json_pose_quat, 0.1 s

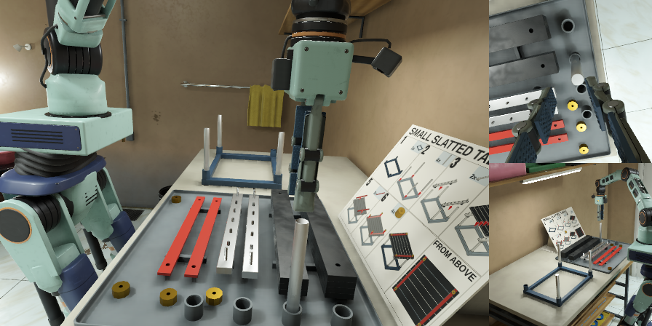R 543 -366 219, 0 1 -100, 3 -100 -1, 42. Base. Camera 473 -753 362, -2 96 -28, 100 4 5
{"arm": {"position": [0.543, -0.366, 0.219], "rotation": [0.004, -1.000, -0.016, 0.002], "gripper": 0.042}, "base": [0.000, 0.000, 0.000]}

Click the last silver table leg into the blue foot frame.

{"arm": {"position": [0.548, -0.376, 0.219], "rotation": [0.001, -1.000, -0.015, -0.001]}}
